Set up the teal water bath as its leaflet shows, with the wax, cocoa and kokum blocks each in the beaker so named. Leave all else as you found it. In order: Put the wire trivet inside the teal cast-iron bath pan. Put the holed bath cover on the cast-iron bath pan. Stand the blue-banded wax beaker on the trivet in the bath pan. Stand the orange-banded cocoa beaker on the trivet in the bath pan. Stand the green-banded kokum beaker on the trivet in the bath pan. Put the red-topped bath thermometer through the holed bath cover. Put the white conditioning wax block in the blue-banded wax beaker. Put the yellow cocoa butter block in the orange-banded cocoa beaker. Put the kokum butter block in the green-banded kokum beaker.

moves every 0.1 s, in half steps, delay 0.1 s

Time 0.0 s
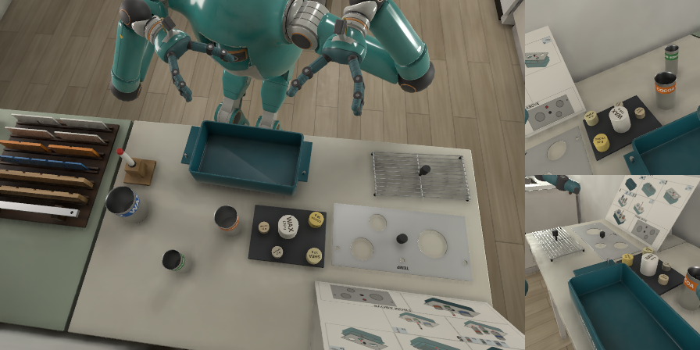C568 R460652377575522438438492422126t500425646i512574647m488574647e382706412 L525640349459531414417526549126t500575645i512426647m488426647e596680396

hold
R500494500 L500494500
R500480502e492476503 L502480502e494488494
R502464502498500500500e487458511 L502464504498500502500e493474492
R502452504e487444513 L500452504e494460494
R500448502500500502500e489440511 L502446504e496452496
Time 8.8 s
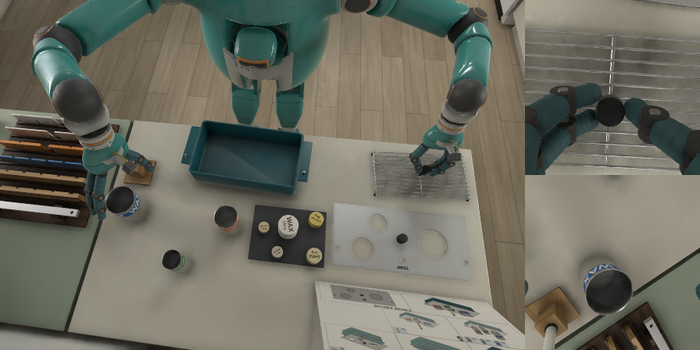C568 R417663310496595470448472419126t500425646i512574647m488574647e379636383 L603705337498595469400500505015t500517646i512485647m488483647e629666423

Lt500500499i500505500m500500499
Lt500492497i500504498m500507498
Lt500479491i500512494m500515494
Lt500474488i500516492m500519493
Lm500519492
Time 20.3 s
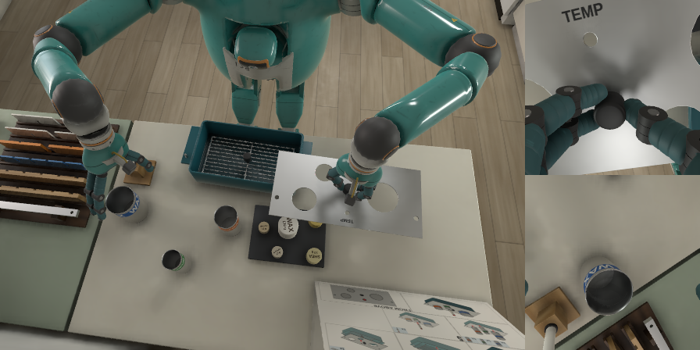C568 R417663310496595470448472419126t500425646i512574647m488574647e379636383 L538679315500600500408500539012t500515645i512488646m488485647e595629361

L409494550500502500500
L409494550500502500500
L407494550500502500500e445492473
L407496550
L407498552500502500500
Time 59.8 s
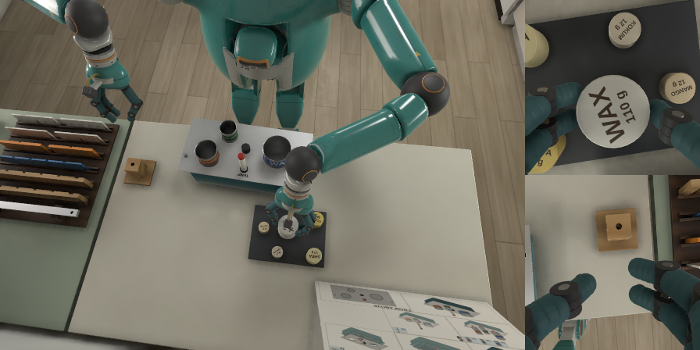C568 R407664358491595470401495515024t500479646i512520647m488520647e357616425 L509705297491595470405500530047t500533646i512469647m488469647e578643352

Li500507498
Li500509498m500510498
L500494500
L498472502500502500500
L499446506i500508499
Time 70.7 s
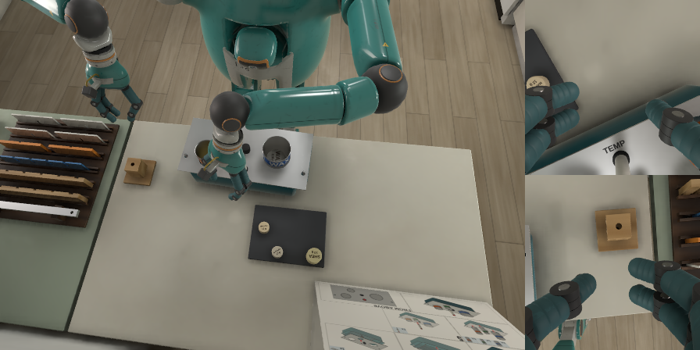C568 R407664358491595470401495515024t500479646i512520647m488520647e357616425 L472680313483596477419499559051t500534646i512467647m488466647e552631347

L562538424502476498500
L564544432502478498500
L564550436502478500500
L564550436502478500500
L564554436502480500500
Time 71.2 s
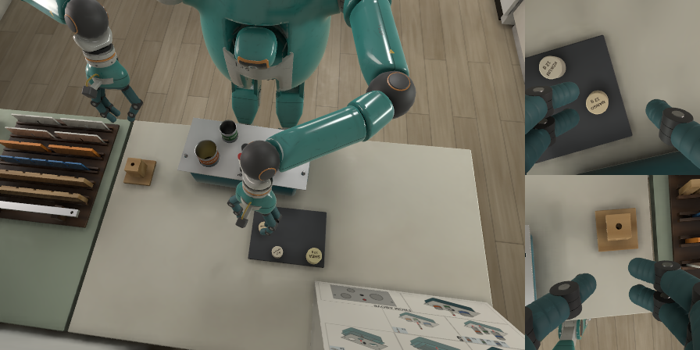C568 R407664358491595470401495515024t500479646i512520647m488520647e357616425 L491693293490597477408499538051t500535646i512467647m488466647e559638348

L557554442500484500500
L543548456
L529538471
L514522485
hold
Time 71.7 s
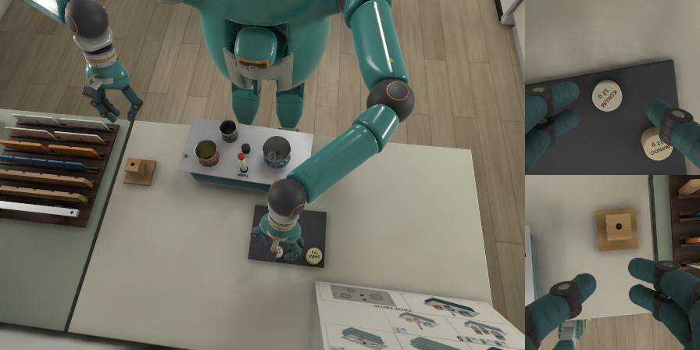C568 R407664358491595470401495515024t500479646i512520647m488520647e357616425 L502704282492597477405500532051t500535646i512467647m488466647e560643348

L500500500
hold
L502504500500498500500t500496500i500504500m500505500
L500518498t500495500i500505500m500506500
L500534498t500495500i500505500
L500542500500500498500t500495500i500505500m500506500
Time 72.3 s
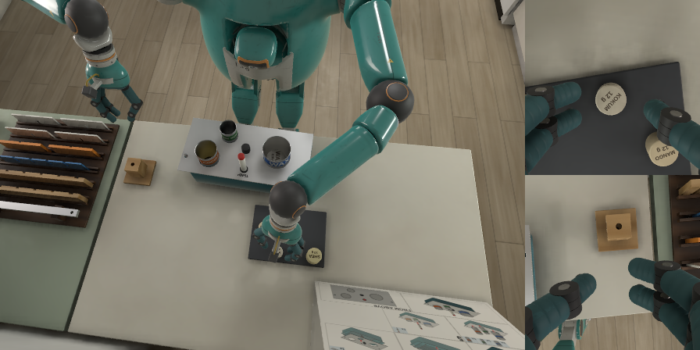C568 R407664358491595470401495515024t500479646i512520647m488520647e357616425 L502706282492597476405500531043t500531646i512470647m488470647e559645348

L500536500t500495500i500505500m500506500
L500520500t500495500i500505500m500506500
L500506500t500495500i500505500m500506500
Lt500495500i500505500m500506500
Lt500495500i500505500m500506500
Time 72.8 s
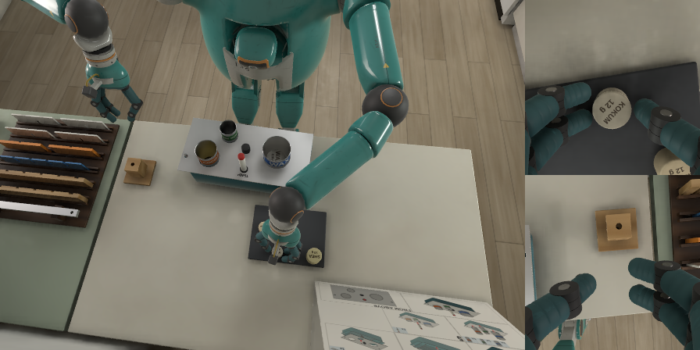C568 R407664358491595470401495515024t500479646i512520647m488520647e357616425 L502712282493597476405501531029t500524646i512477647m488478647e559648348

Lt500495500i500505500m500506500
Lt500499500i500505500m500501500
Li500506500m500501499
Lt500496498i500502499m500504498
Lt500491497i500503498m500507498
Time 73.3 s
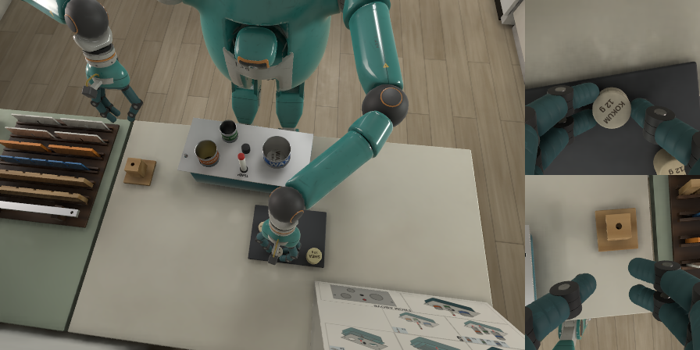C568 R407664358491595470401495515024t500479646i512520647m488520647e357616425 L502712282493597476405501531023t500522646i512483647m488481647e559648348

Lt500488496i500506497m500509497
L502498500
L503484504i500507498
L502468512
L504452534500504500500
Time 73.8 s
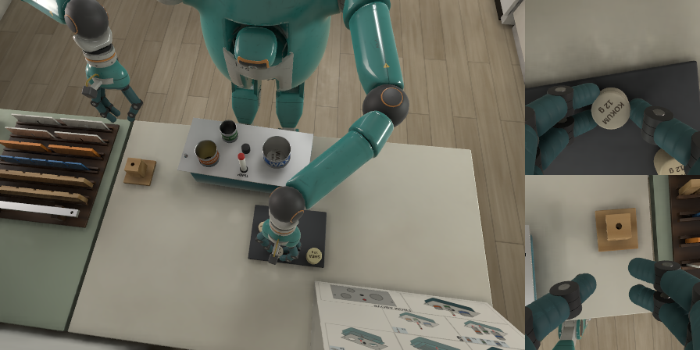C568 R407664358491595470401495515024t500479646i512520647m488520647e357616425 L502710283493597476405501531020t500520645i512482646m488482647e560646348

L507444556500506500500
L512438573500512500500
L514436581502516500500
L513436585502520500500
L511438587500520500500
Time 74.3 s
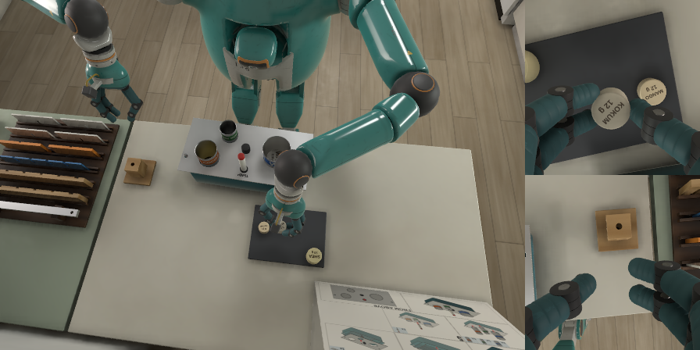C568 R407664358491595470401495515024t500479646i512520647m488520647e357616425 L505695300490597477408500540020t500520645i512482646m488482647e576637351

L511442589500520500500
L507442590502520500500
L499446589502520500500
L487452591502520500500e512466508
L469464593502520500500e492470499
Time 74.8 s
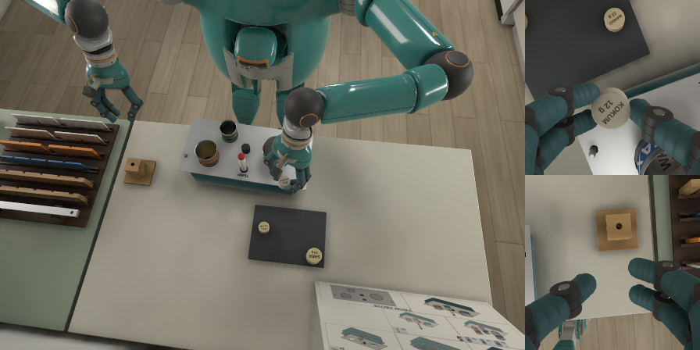C568 R407664358491595470401495515024t500479646i512520647m488520647e357616425 L505679324486597479417500556020t500520645i512482646m488482647e585629355

L452476587502520500500
L434490578502520500500
L423504570502520500500
L416512565500520500500
L415514563500518500500
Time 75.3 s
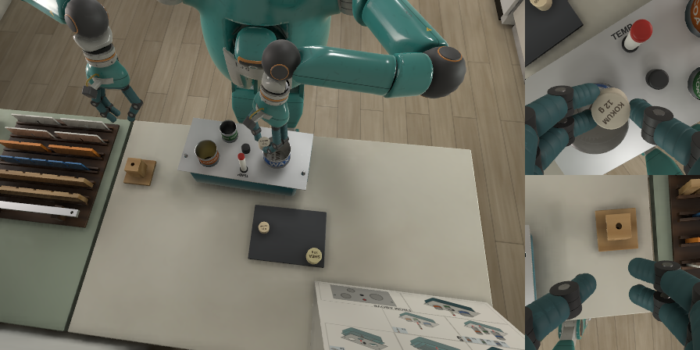C568 R407664358491595470401495515024t500479646i512520647m488520647e357616425 L489676346482597483429500571020t500520645i512482646m488482647e570627350

L419518560500514500500
L425522558500510500500
L441522545
L460522529
L482514513
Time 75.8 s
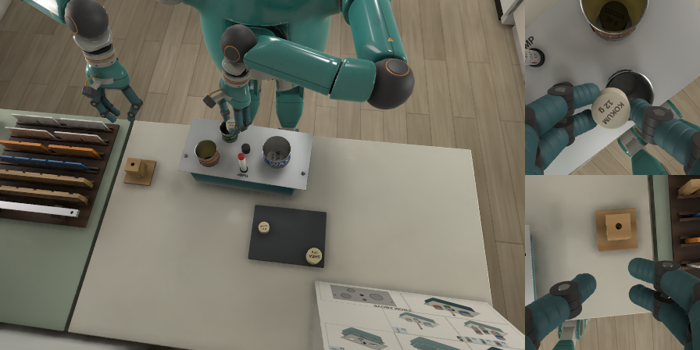C568 R407664358491595470401495515024t500479646i512520647m488520647e357616425 L470680360481597484436501577020t500520645i512482646m488482647e552628348

L495506505
L500500500
hold
Lt500492497i500506498m500507498
L502498498t500497499i500502499m500502499
Lt500501500i500499500m500499500
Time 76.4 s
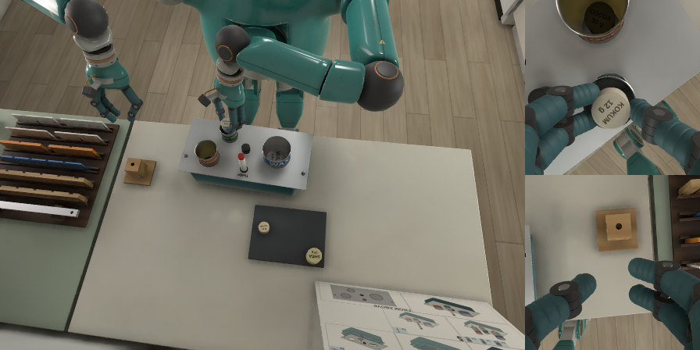C568 R407664358491595470401495515024t500479646i512520647m488520647e357616425 L468682361481597484436500577021t500520645i512482646m488482647e550629347

L502498498t500502500i500498500m500498500
L502492498t500503500i500497500m500497500
L503472493t500504500i500496500m500496500
L504448485498498502500t500511500i500488500m500488500
L507428470497492505500t500519500i500481500m500481500
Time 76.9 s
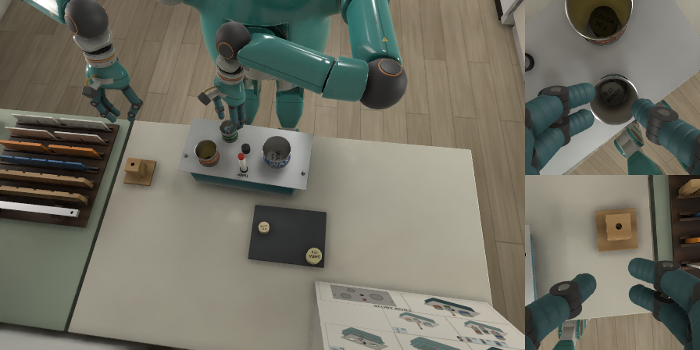C568 R407664358491595470401495515024t500479646i512520647m488520647e357616425 L469676359480597483436500577033t500526646i512476647m488475647e551626348

L511414460495490505500t500520500i500478500m500479500
L513404457495488507500
L512402461495488507500t500507500
L508410466495490505500
L507426472494492503500
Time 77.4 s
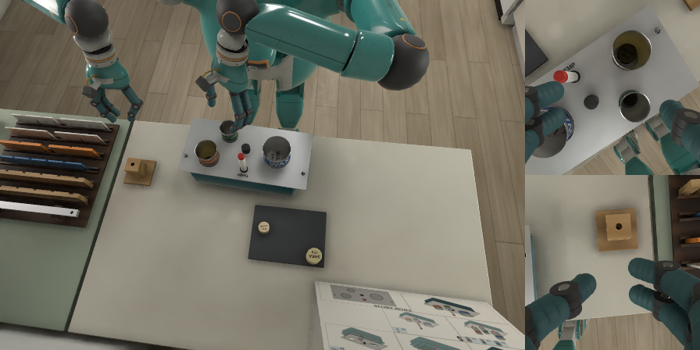C568 R407664358491595470401495515024t500479646i512520647m488520647e357616425 L472651349477594477428499570073t500546646i512455647m488455647e556614351

L506454479
L504480485
L501494494
L500498498
hold
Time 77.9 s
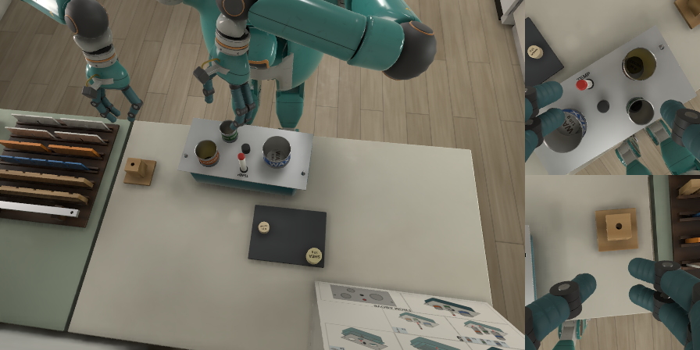C568 R407664358491595470401495515024t500479646i512520647m488520647e357616425 L472644345477594475427500569074t500546646i512455647m488455647e557611352

hold
hold
hold
hold
hold
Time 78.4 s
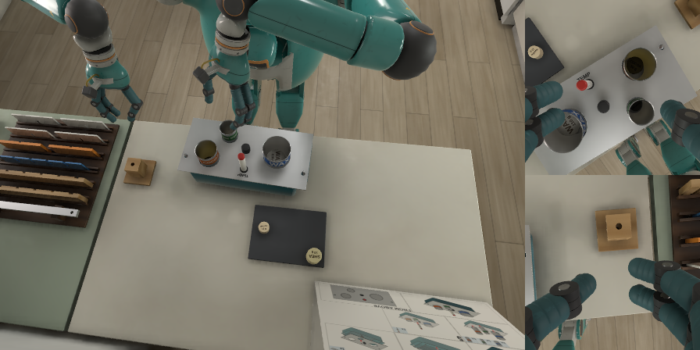C568 R407664358491595470401495515024t500479646i512520647m488520647e357616425 L472645345477594475427500569074t500546646i512455647m488455647e557611352

hold
hold
hold
hold
hold
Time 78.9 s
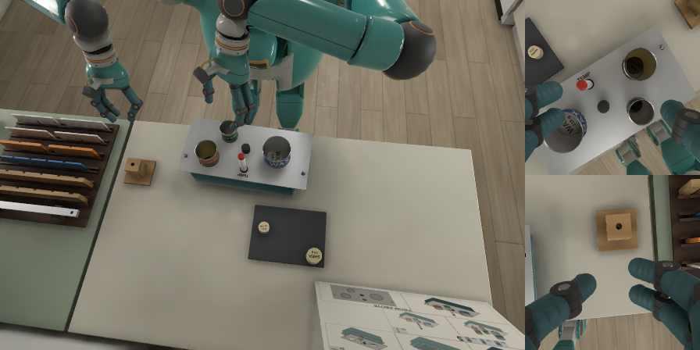C568 R407664358491595470401495515024t500479646i512520647m488520647e357616425 L472645345477594475427500569074t500546646i512455647m488455647e557611352

done
